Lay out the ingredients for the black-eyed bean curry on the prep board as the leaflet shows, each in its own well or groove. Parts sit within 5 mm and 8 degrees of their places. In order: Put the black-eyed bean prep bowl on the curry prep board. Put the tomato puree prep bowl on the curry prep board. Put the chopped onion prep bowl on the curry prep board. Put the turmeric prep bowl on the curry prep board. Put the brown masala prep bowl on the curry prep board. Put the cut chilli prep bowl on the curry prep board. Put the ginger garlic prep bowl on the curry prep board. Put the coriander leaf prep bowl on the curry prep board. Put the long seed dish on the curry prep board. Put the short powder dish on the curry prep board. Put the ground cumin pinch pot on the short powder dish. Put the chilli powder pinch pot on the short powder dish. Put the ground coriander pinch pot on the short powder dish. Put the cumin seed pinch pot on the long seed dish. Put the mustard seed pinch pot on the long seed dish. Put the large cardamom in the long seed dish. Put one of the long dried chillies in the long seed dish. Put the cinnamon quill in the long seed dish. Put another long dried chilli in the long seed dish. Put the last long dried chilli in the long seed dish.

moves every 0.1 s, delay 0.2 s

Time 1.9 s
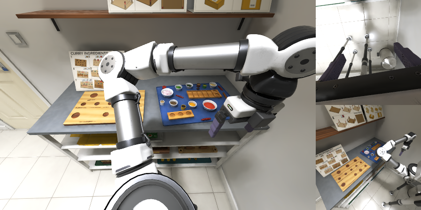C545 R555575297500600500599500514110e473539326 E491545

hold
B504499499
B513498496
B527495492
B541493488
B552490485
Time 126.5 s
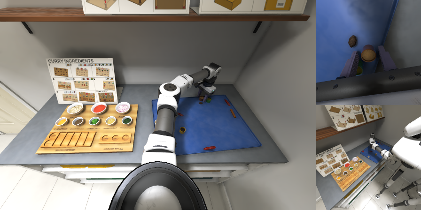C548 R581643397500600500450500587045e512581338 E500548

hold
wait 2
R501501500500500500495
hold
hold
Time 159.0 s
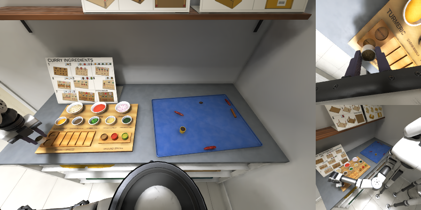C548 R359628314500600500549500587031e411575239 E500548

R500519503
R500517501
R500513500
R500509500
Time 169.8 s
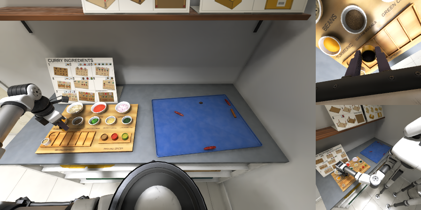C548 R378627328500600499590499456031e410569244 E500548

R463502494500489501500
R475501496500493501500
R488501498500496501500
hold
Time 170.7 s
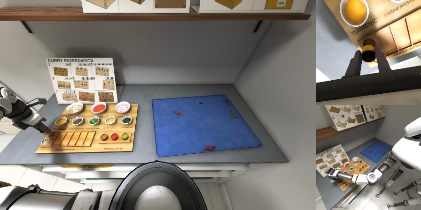C548 R358628325500600499597500476031e410570251 E500548

R502519502499501500500
R501518501
R500515501500500500500
R500511500
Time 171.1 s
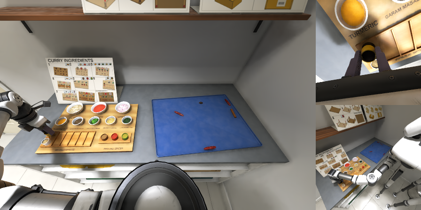C548 R359634325500600499597500475031e410573251 E500548

R500506500
hold
hold
R500500500500500500512
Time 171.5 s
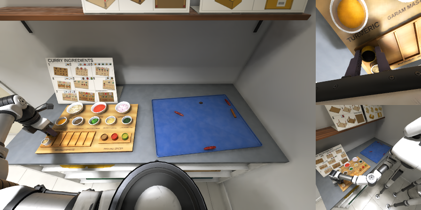C548 R359638326500600499597500475031e410575252 E500548

hold
hold
hold
hold
hold
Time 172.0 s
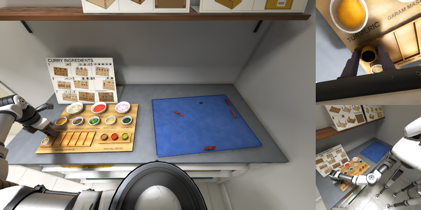C548 R359638326500600499597500475043e410575251 E500548

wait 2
Re501474505
Re503462507
R499498500e504465509
Re504474510
R499499501e505475512
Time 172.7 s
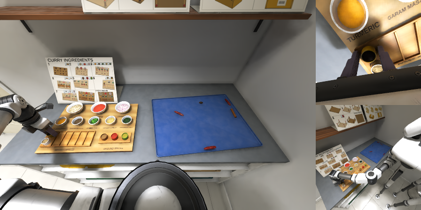C548 R359637326500600499597500476043e410566253 E500548

Re506477511
hold
R500499499
R500500500500501500500
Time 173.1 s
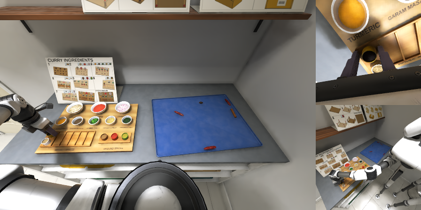C548 R359638326500600499597499476043e413556257 E500548

hold
hold
R502490501500501500490
R506480502500503500500
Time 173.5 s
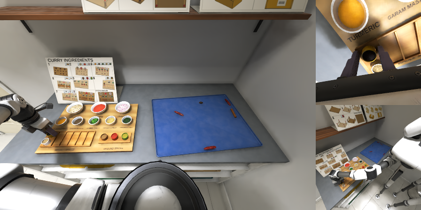C548 R359637326500600499597499475043e413555258 E500548

R518474505500510500500
R533476509500518500500e504482487
R545485513500525500500e504485485
R552495515500529499500e501495487
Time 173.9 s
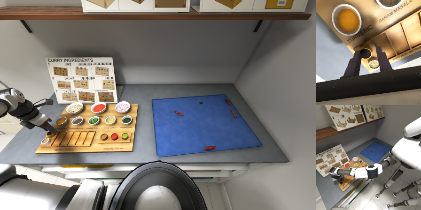C548 R364630327500600499594500466033e414550256 E500548

R554500517500531499500e499502491
R555500517500531499500e500501494
R555500517500530500500e500500499
R555500516500530500500e498506500
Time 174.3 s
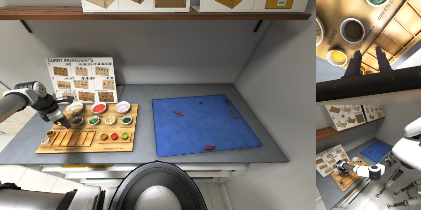C548 R386627333499600499572500430033e415547251 E500548

R555500516500530499500e497509504
R554500516500531499500e498507509
R555500517500531499500e500502515
R555500517500530499500
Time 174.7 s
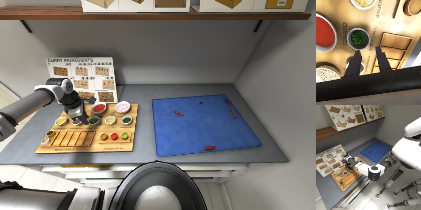C548 R409627339499600499535500406033e414549251 E500548

R555500517500530499500
R555500517500531499500
R555500516500531500500
R555500516500530500500
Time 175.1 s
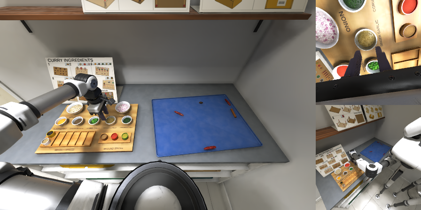C548 R432627346499600500491500400033e415549258 E500548

R555500516500530499500
R555500516500530499500
R555500516500531499500
R555500517500531500500
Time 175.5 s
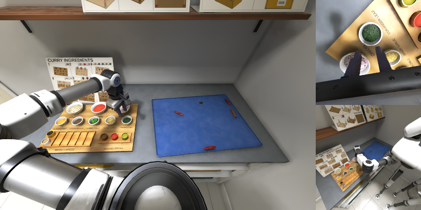C548 R455627352499600500449500414033e417549271 E500548

R555500517500530500500
R555500516500530500500
R555501516500530499500
R555501516500530499500e523511541
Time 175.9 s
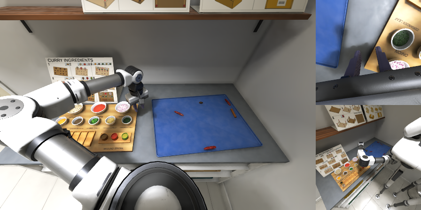C548 R477627359499600500417499444033e422551287 E500548

R555501516500530500500
R556501516500531500500
R556501516500531499500
R555502516500530499500
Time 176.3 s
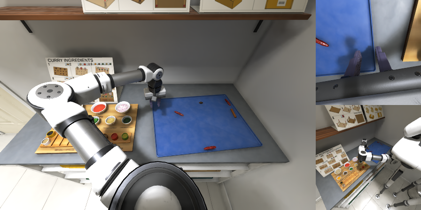C548 R500627365499600500401499485033e432555304 E500548

R554502516500530500500
R555502515500531500500
R555502515500531500500
R555503516501530499500
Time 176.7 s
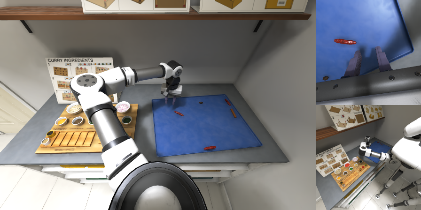C548 R523628372500600499404500529033e447558320 E500548

R555503516501530499500
R555503515500530500500
R554503515500531500500
R554504515500531500500
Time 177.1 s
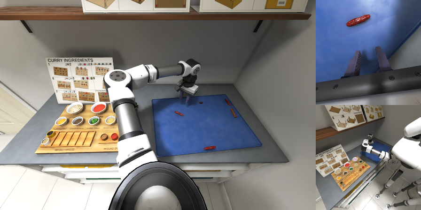C548 R546629378500600500426500567033e466562331 E500548

R552503515500529499500
R548502514500527499500
R537502511501521500500
R525502508501514500500
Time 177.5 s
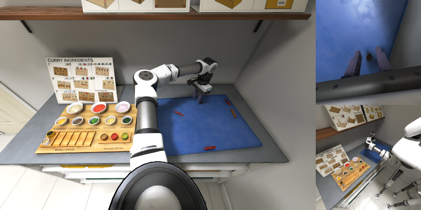C548 R569630384500600499461501592033e489566338 E500548

R512500505501507499500
R504500502
hold
hold
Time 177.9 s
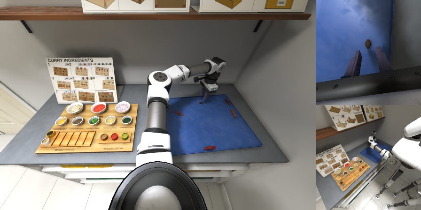C548 R578631387500600500479500598033e501568339 E500548

R500500500500503500500
R500499499500507500500
R500499499500511500500
R499501499500514500500
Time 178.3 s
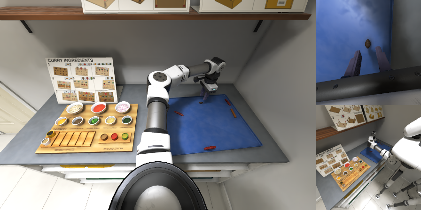C548 R578631387500600500481500598033e501568339 E500548

R500506499500514500500
R500512499500512500500
R500520499500507501500
R500526500
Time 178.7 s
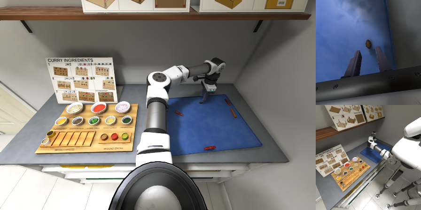C548 R578632387500600500500500600033e501568339 E500548

R500526500
R500522500
R500512500
hold
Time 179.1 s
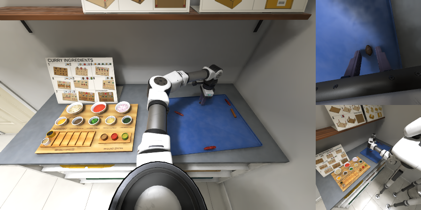C548 R578642386499600500504500600033e501573339 E500548

hold
R500500500500500500479
hold
hold
hold
